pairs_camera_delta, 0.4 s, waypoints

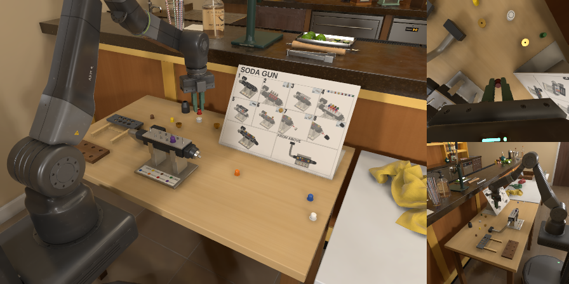R -53 -122 1099, 2 84 54, 92 -22 31, 13. Base. Camera 1416, -2 -84 -54

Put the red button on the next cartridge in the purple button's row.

position x=-63 y=+38 z=-100 rotation rx=-0.3 ry=+4.8 rz=+3.0 grip=-13 | base forward=+0 left=+0 turn_left=+0.0
